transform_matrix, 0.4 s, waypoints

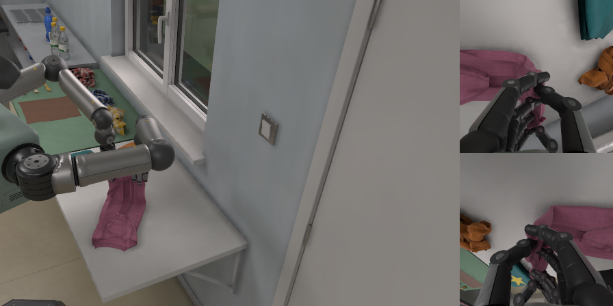R 573 -84 884, 10 20 -97, -73 -65 -21, 2, tips 0 -7 143, 23 -9 141, 0 13 147, -23 3 147. L 501 0 886, 21 8 -98, 73 65 21, 0, tips 0 4 142, 23 11 140, 0 -13 148, -23 10 141. Base. Camera -410 -1227 2049, 68 49 -55, 64 -75 12
right matrix: 0.672 -0.733 0.104 0.573 -0.737 -0.646 0.199 -0.084 -0.079 -0.210 -0.974 0.884; gripper: 0.002; thumb: 0.000 -0.007 0.143; index: 0.023 -0.009 0.141; middle: 0.000 0.013 0.147; ring: -0.023 0.003 0.147
left matrix: -0.647 0.734 0.205 0.501 0.759 0.646 0.081 0.000 -0.073 0.208 -0.975 0.886; gripper: 0.000; thumb: 0.000 0.004 0.142; index: 0.023 0.011 0.140; middle: 0.000 -0.013 0.148; ring: -0.023 0.010 0.141
base: 0.000 0.000 0.000

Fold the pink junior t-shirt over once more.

right matrix: 0.671 -0.734 0.103 0.574 -0.737 -0.646 0.197 -0.082 -0.078 -0.209 -0.975 0.884; gripper: 0.000; thumb: 0.000 0.012 0.131; index: 0.023 -0.009 0.140; middle: 0.000 -0.002 0.141; ring: -0.023 -0.012 0.139
left matrix: -0.647 0.735 0.203 0.502 0.759 0.647 0.080 0.002 -0.073 0.206 -0.976 0.885; thumb: 0.000 -0.012 0.131; middle: 0.000 0.007 0.139; ring: -0.023 0.012 0.139
base: -0.010 -0.009 0.000
